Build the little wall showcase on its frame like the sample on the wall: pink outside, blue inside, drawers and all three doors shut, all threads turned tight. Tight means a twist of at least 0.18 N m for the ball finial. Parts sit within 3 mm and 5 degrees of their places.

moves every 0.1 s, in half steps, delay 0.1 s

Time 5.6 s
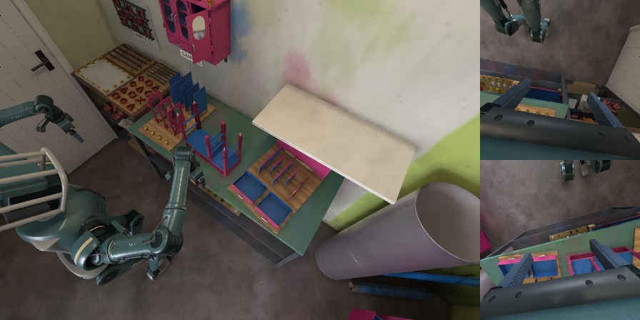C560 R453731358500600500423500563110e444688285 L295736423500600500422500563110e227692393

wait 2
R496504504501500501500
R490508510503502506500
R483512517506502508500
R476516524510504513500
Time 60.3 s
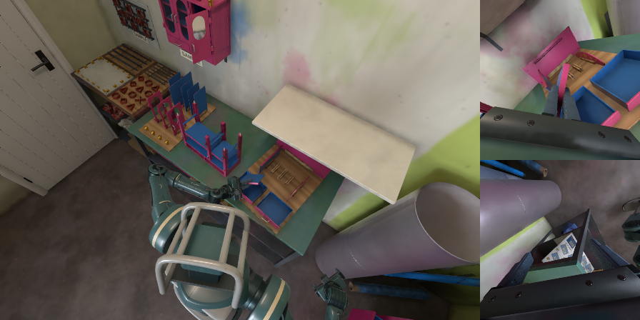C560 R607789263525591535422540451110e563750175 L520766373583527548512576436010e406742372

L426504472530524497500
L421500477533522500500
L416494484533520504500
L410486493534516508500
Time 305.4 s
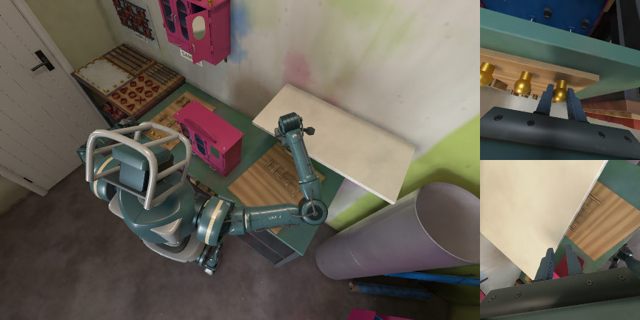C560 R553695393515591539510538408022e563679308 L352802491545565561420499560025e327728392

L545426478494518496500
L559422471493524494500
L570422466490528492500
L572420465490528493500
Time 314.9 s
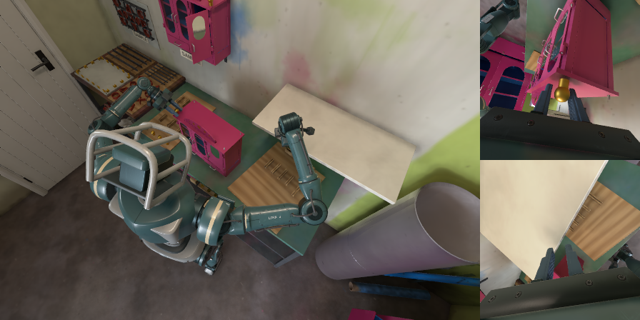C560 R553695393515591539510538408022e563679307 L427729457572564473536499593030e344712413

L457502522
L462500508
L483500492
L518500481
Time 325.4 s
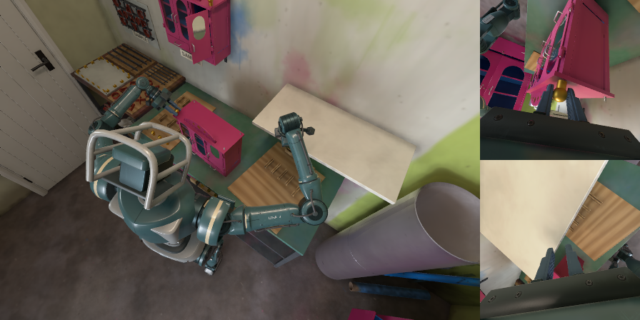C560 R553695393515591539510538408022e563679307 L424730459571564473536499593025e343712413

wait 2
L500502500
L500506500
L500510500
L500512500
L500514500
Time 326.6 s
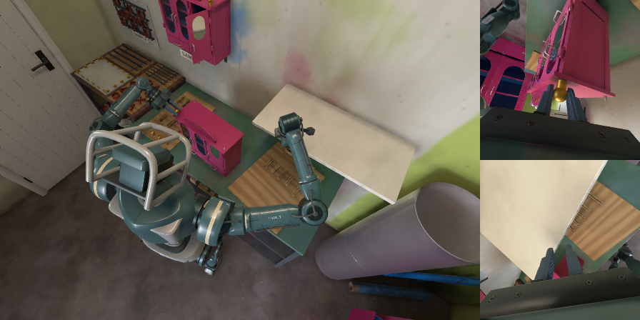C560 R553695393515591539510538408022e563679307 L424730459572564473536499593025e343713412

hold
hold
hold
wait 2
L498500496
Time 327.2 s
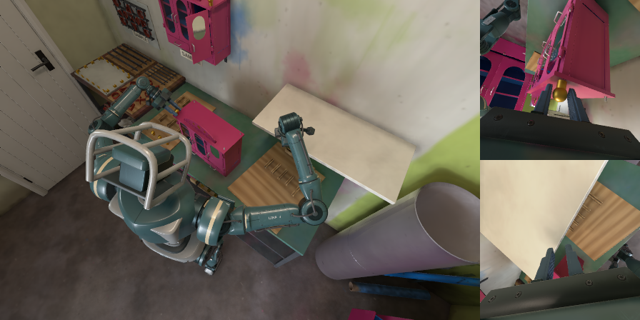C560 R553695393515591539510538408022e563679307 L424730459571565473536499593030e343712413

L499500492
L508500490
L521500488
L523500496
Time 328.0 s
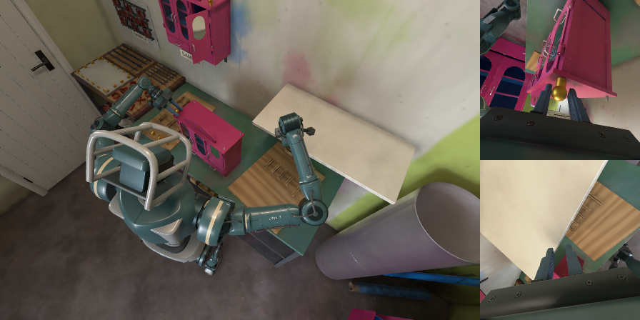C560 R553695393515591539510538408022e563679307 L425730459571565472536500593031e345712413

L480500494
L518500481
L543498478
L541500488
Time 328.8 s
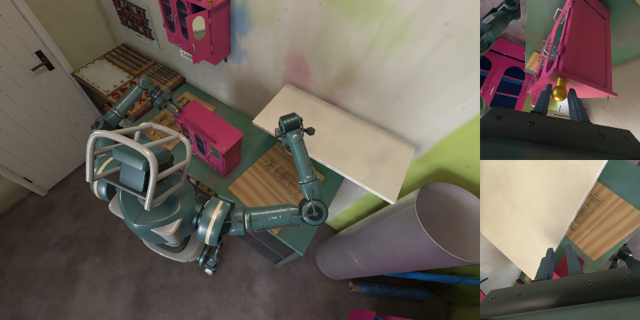C560 R553695393515591539510538408022e563679307 L423730459571565473536500593031e344712413

L478500495e477490488
L505500487e491498495
L521500488500498500500e499504498
L521500493500486500500
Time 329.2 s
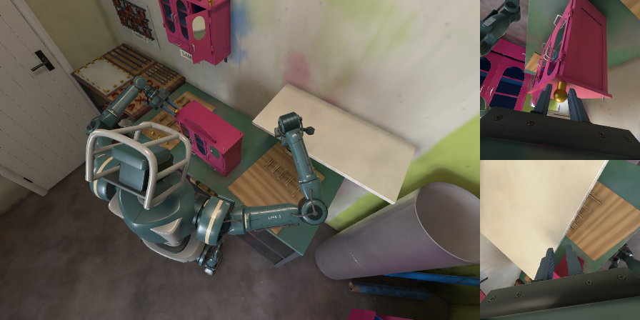C560 R553695393515591539510538408022e563679307 L422730459572564474535499594031e342711412

L513500501500470500500
L505500506500462500503
L502500505500462500500
L502500504500462500500
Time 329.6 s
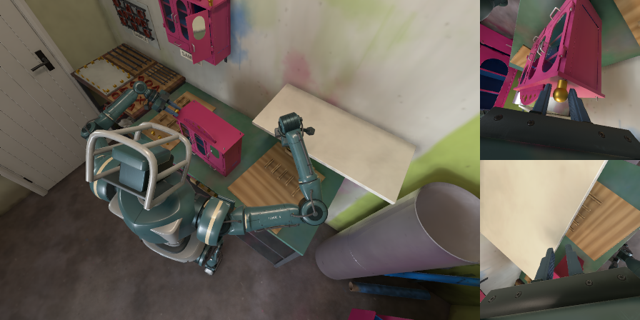C560 R553695393515591539510538408022e563679307 L424730459576565493510499599033e335711407

L501500502499464498500
L498498501499478498500
L498500501
hold
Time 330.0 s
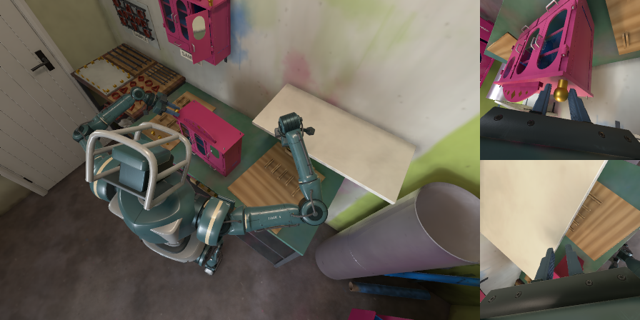C560 R553695393515591539510538408022e563679307 L424730459577564506493499600033e330710404

L502500499500500500467
L502500499
L500500500
hold
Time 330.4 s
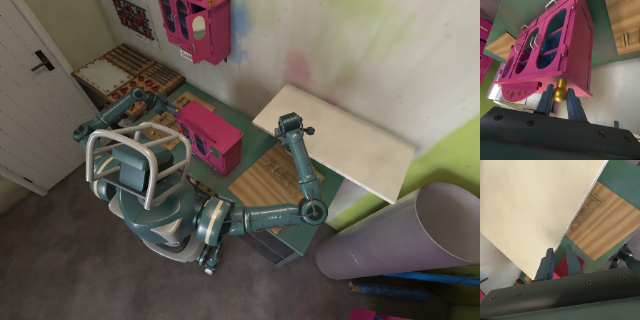C560 R553695393515591539510538408022e563679307 L424730460577564506493499600025e330710404

hold
hold
L501500497500516500500
L500500496500534500500
L500500496500540500500
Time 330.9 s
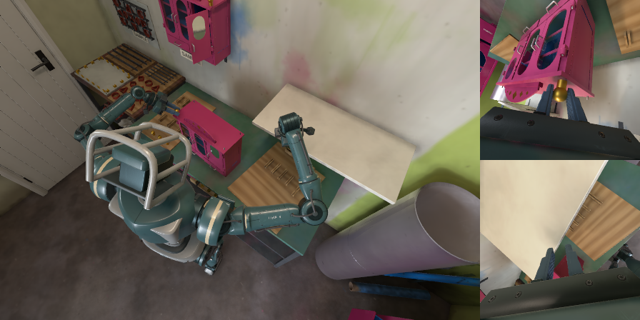C560 R553695393515591539510538408022e563679307 L424730460577564500500499600025e331711404

L500500496500540500500
L498500496501540502500e541498528
L498500496502536499500
L499500498502524499500
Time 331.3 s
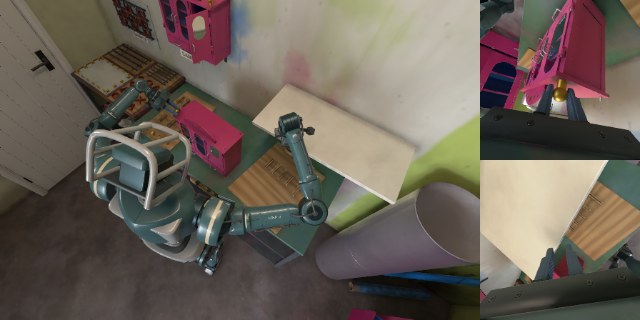C560 R553695393515591539510538408022e563679307 L424730459573564478529499596025e340712410

hold
hold
hold
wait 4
L500500500500500500513
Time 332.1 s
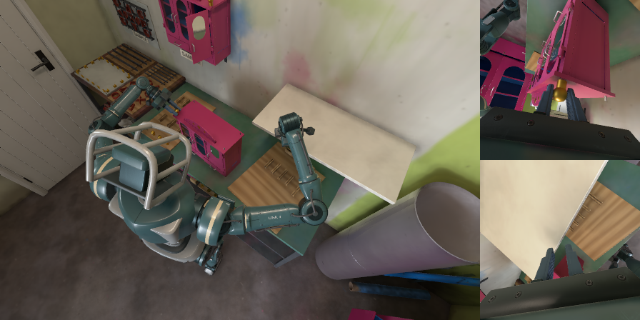C560 R553695393515591539510538408022e563679307 L424730459572564473536499593025e343712413

hold
hold
hold
L498498501
L485488505
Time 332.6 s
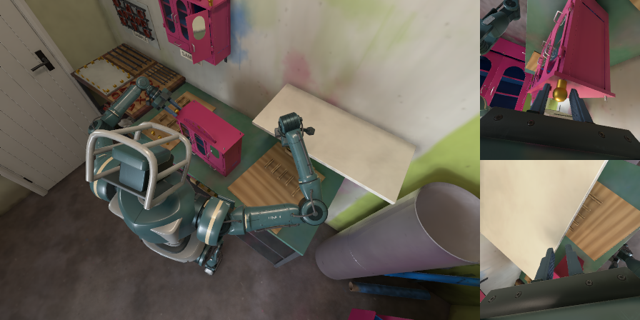C560 R553695393515591539510538408022e563679307 L424730459572564473536499593038e343712413

L468476512500498500504
L452484524500492500500
L440506533497482499500
L443540539497472499500
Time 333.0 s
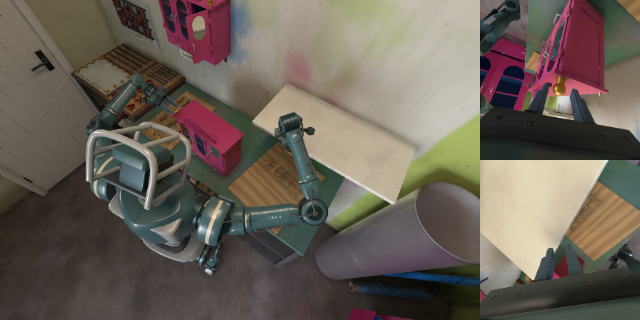C560 R553695393515591539510538408022e563679307 L418727461572564475534499594042e341710412

L449566538497468499500
L454580534497466499500e461514467
L454582529497464499500
L452582524498464501500
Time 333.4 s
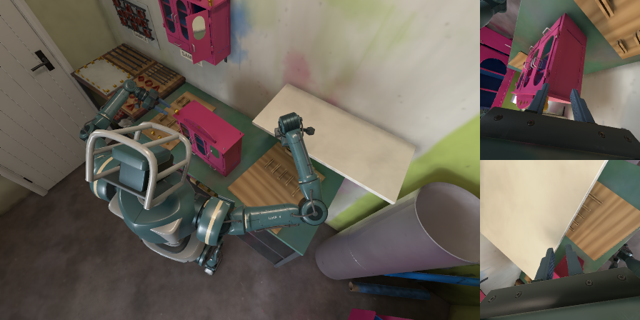C560 R553695393515591539510538408022e563679307 L406739469577563490512501599042e334713406

L449582519499464503500
L447580515499464503500
L447580513499464503500
L443580510500464504500
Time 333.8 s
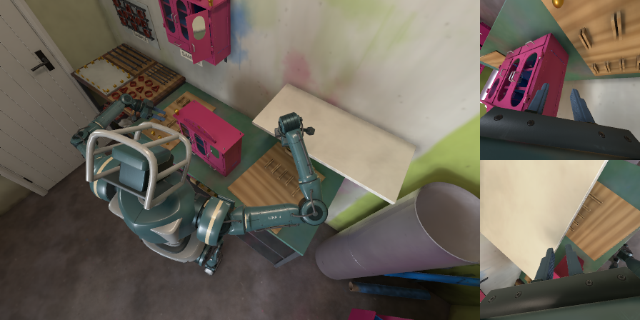C560 R553695393515591539510538408022e563679307 L395757474576564510485502599042e326715398

L442580508500464504500
L443576506499464503500
L443572504499464503500
L441564500502464504500e481490478
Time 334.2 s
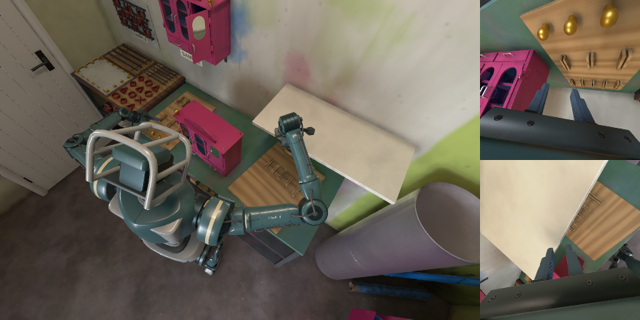C560 R553695393515591539510538408022e563679307 L381776476568566532456502590042e320716390

L439560497502464504500e481488478
L440550494503464501500e482486480
L440544490502464499500e483490477
L442538489504466498500
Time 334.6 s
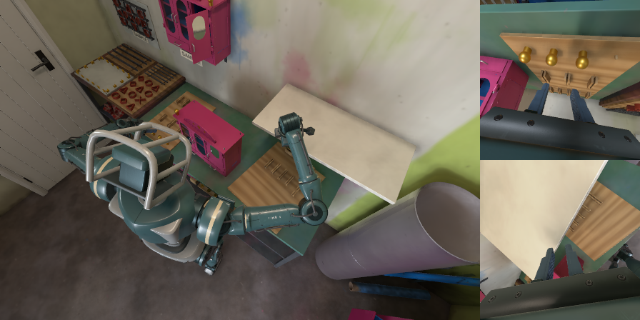C560 R553695393515591539510538408022e563679307 L368788475556566550434500575042e316714385

L448536491504468500500
L471532504503478501500
L498526516
L508518514500498500500
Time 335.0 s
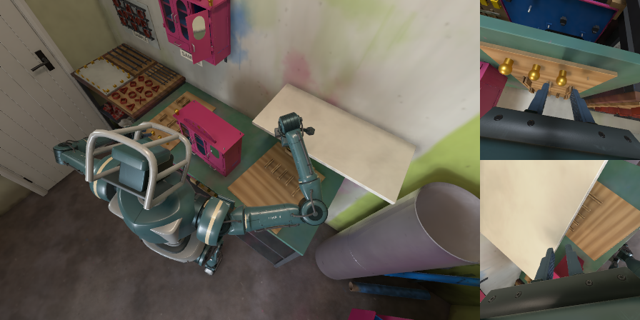C560 R553695393515591539510538408022e563679307 L359795473546565561421499561042e315714382

L505508506
hold
hold
hold
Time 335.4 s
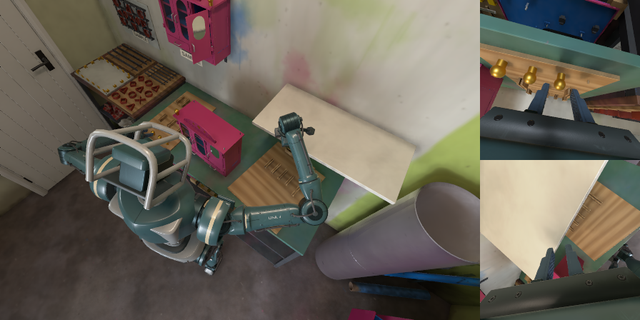C560 R553695393515591539510538408022e563679307 L361797475545565561420499560042e316717384

L509514511
L518526520
L520530526
L518526525
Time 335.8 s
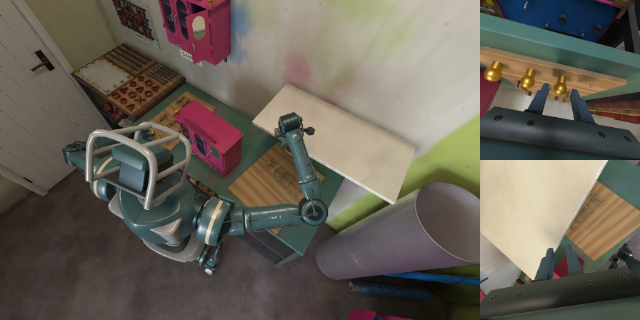C560 R553695393515591539510538408022e563679307 L363800478545565561420499560042e318721385

L511516515
hold
L500500500502498499500
L499500498502498499480
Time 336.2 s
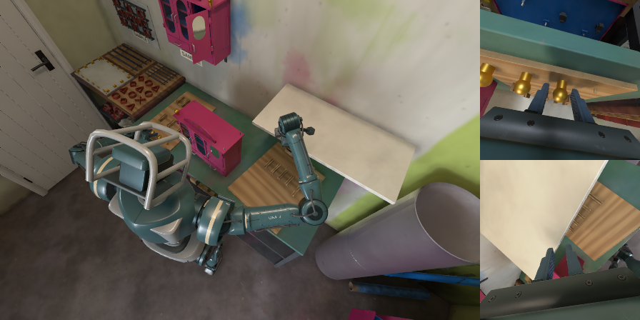C560 R553695393515591539510538408022e563679307 L365803481545565561420499560042e322725388

L499500498500500500500
hold
hold
hold
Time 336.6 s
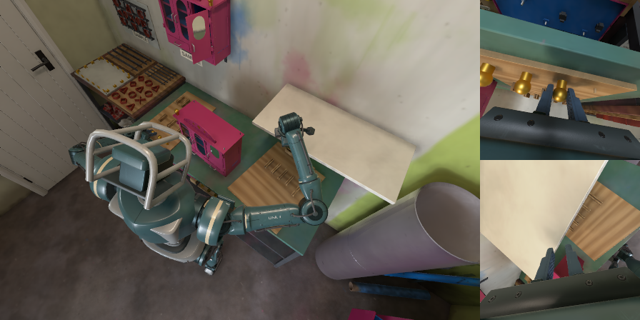C560 R553695393515591539510538408022e563679307 L365803481545564562420499560026e322725387

hold
L500500500500500500496
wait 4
L500478500
L503452501
L515430504500506500500
L534420507502514499500
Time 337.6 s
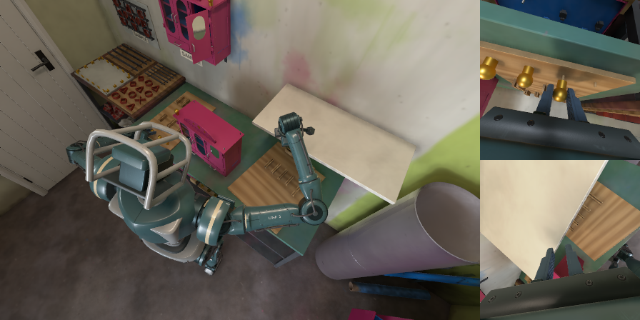C560 R553695393515591539510538408022e563679307 L365798481545564562420499560025e320721388

L554418508501520497500
L570418510501524497500
L576416512500524496500
L576414512500522496500
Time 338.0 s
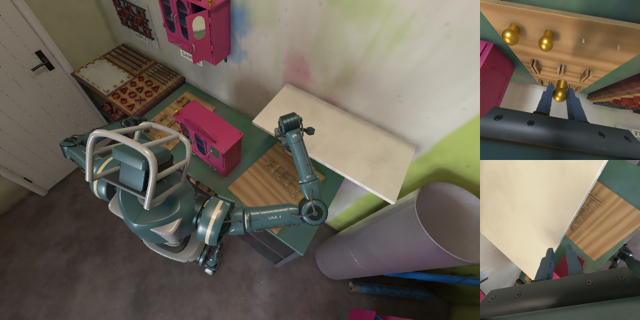C560 R553695393515591539510538408022e563679307 L376781483554563556429499570025e319714390

L573414511498518496500
L575414510498516495500
L572418509498514495500
L572416509498514495500
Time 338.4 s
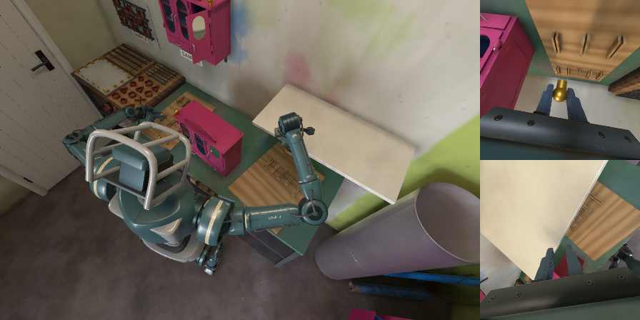C560 R553695393515591539510538408022e563679307 L392763485563562547439502579025e322712395

L573418507497514497500e532490538
L577420505499514498500e536486541
L580422501500514500500
L581426499501516502500
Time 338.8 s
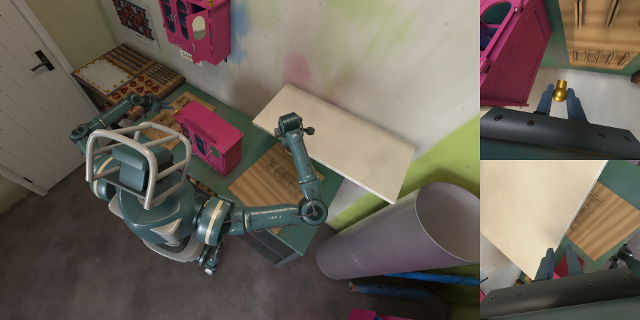C560 R553695393516591539510538408022e563679307 L408745487569561539448505585025e329710402

L583428495503516501500
L587430494503514503500
L586432492504514505500
L585440490504514505500
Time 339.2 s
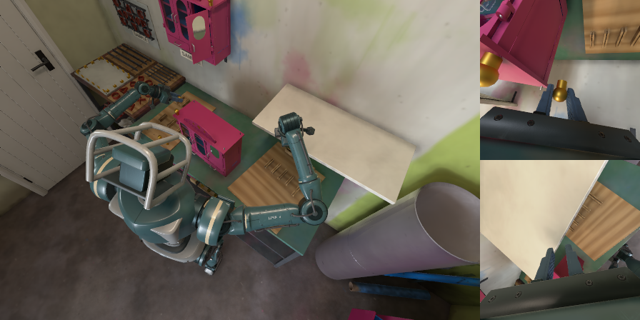C560 R553695393516591539510538408022e563679307 L428727486572562531459502591025e343706413

L577464490503512503500e553478531
L562492492503510503500
L533518496
L513534499500502500500
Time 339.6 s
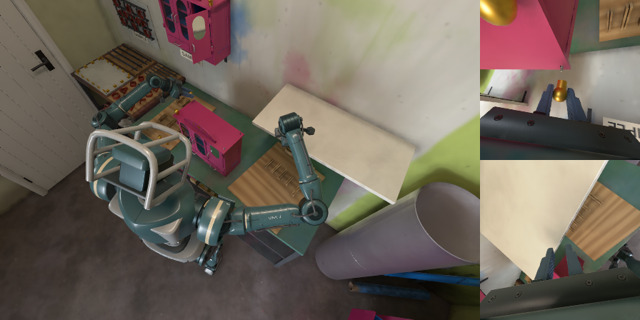C560 R553695393515591539510538408022e563679307 L444722484573564526467499594025e351704418

L500526500
hold
hold
hold
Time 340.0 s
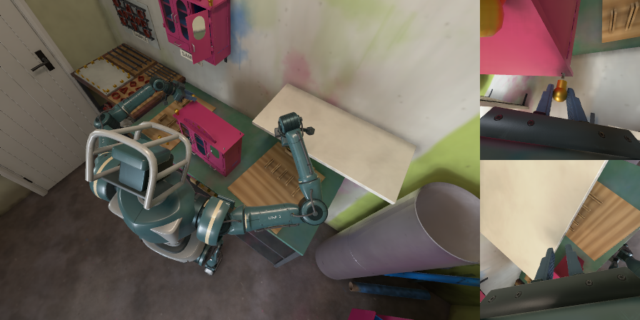C560 R553695393515591539510538408022e563679307 L444726484573564526467499594025e351706418

hold
L498506501
L499510498
L499512498
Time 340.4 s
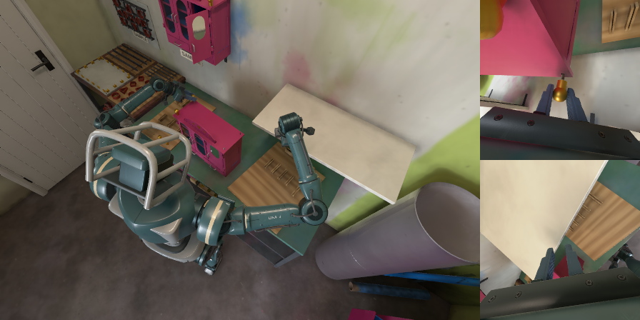C560 R553695393515591539510538408022e563679307 L444727484573564526467499594025e351706417

L500508500
L500504500
L500502500
hold
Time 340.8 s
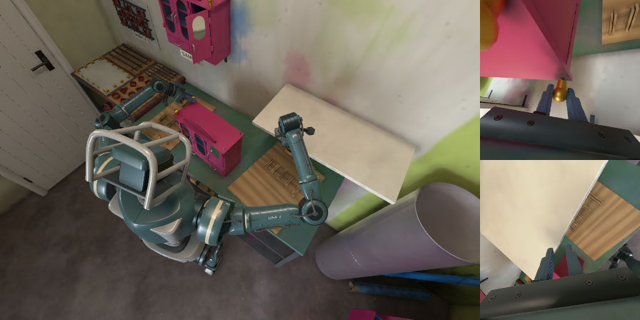C560 R553695393515591539510538408022e563679307 L444728484573564526467499594025e351707417

hold
L500504500
L500506500501504502500
L502506499501516502500
L501504497500530500500
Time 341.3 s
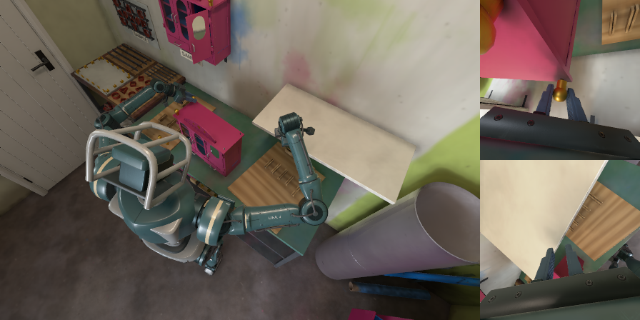C560 R553695393515591539510538408022e563679307 L444729484573564525468499595025e351707417

L501504497500538500500
L501504497500540500500
L501504497500540500500
L499504498501536502500
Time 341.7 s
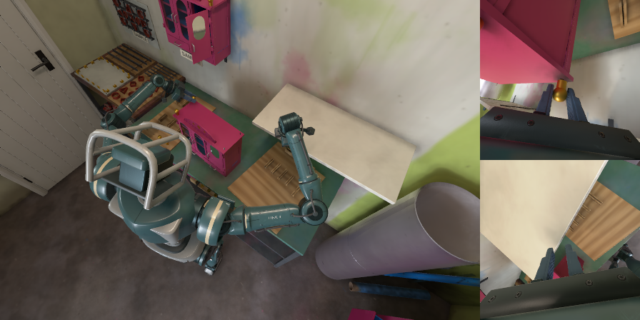C560 R553695393515591539510538408022e563679307 L444729483577564503497499600025e361708421

L500504500501522502500
hold
hold
hold
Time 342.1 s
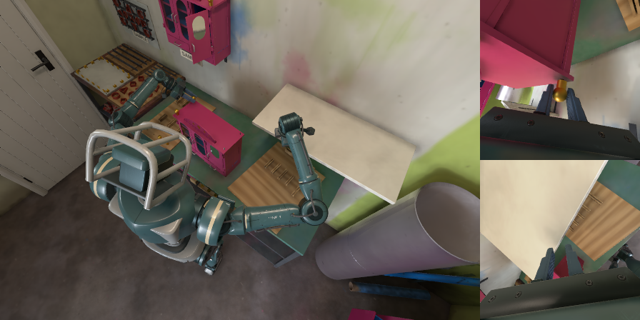C560 R553695393515591539510538408022e563679307 L444729483576564493510499599025e366707422

L500502500501500502510
L500500500501500502505
L500498496
L500498491
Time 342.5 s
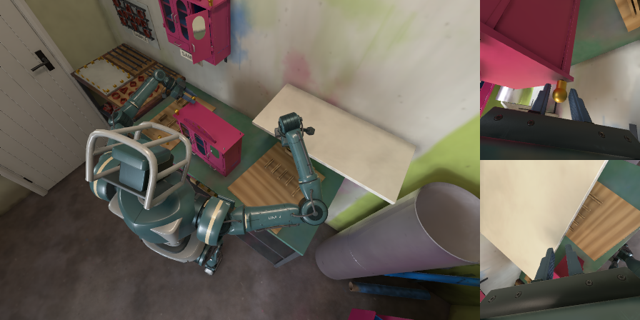C560 R553695393515591539510538408022e563679307 L444729483576565493510499599031e366707422

L512500492
L523500496
L521500504
L508500512
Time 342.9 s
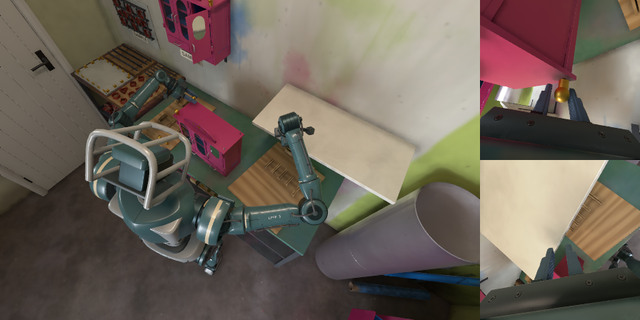C560 R553695393515591539510538408022e563679307 L447729482576565493510499599030e367707422

L478500514
L456500509
L458500499
L482500490e471500493
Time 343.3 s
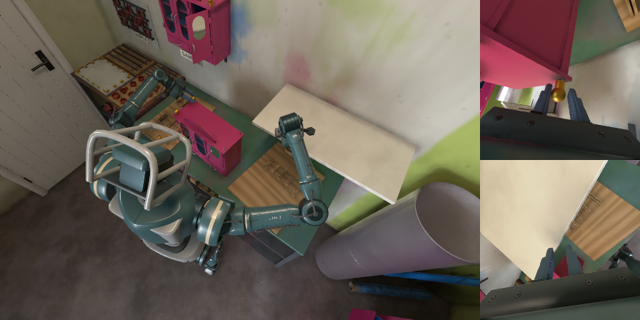C560 R553695393515591539510538408022e563679307 L441729483576565493510499599030e365707422

L522500486e496498500
L546500490e522500505
L540500502e532494508
L514500511e527494507
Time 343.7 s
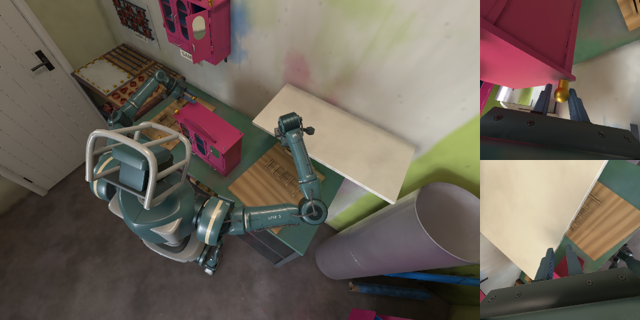C560 R553695393515591539510538408022e563679307 L447729482576565493510499599030e367706422

L478500514e500494500
L453500508e476500495
L458500499
L484502490
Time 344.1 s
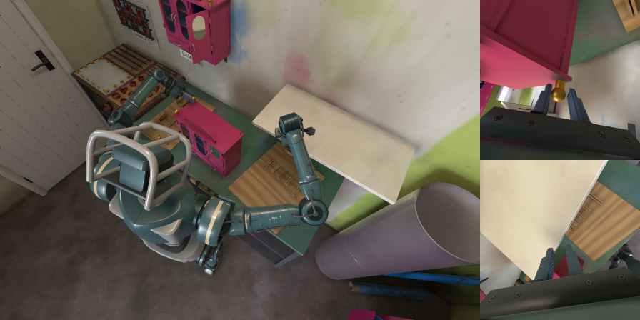C560 R553695393515591539510538408022e563679307 L441729484576565493510499599031e366706422

L522502486
L547500492
L542500501
L516500510
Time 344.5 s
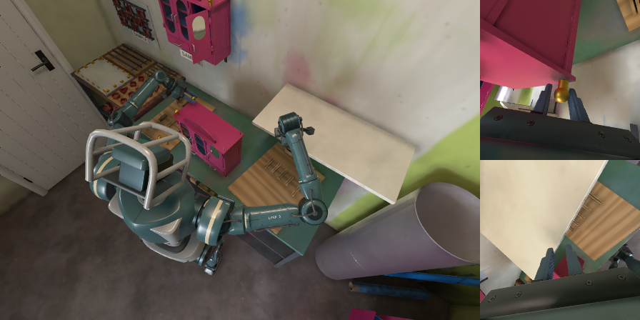C560 R553695393515591539510538408022e563679307 L446729482576565493510499599030e365707422

L478500514
L453500508
L458500499
L484500490
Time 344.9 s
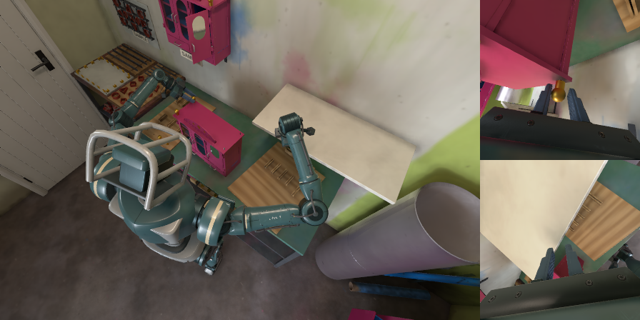C560 R553695393515591539510538408022e563679307 L442729484576565493510499599030e366706422

L522500486
L546500490
L542500501
L516500510
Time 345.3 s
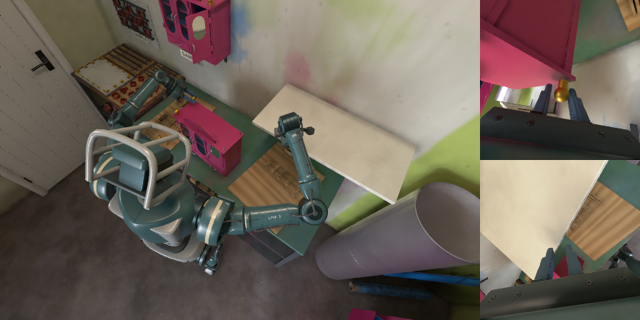C560 R553695393515591539510538408022e563679307 L446729482576565493510498599031e365707422

L478500514
L454500510e476496495
L458500499e464496494
L484500490
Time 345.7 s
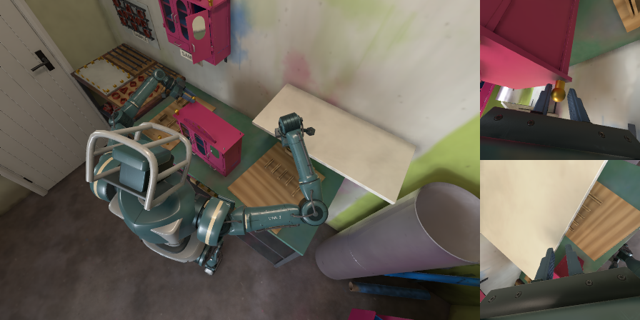C560 R553695393515591539510538408022e563679307 L442729484576565493510499599031e366706422

L522502486
L546502490
L540500502
L514500511
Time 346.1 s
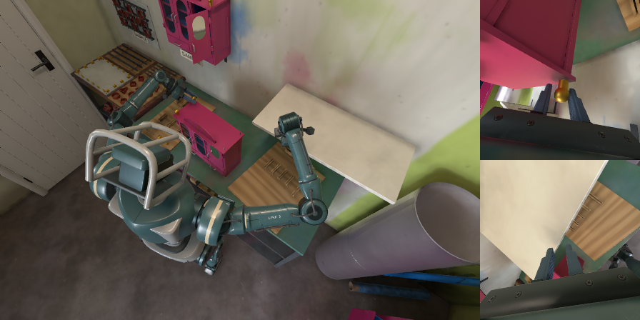C560 R553695393515591539510538408022e563679307 L446729482576565493510499599031e365707422

L478500514
L454500510
L459500501
L484500490
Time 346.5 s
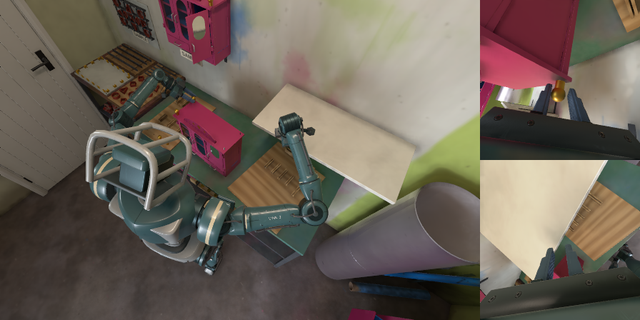C560 R553695393515591539510538408022e563679307 L442729484576565493511499599031e366706422

L522500486
L546500490
L542500501
L514500511
